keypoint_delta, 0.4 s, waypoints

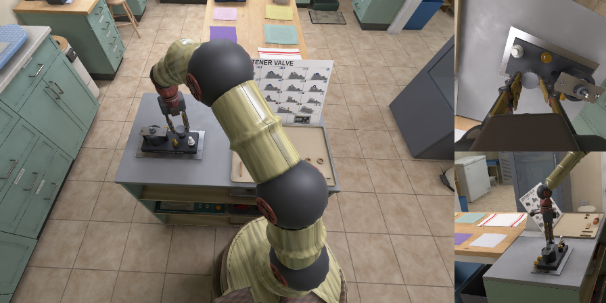R -204 757 577, 1 100 0, -93 1 -36, 42. Camera 861, 0 86 52, 100 0 0

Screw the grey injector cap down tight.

R501501500498500468500500531
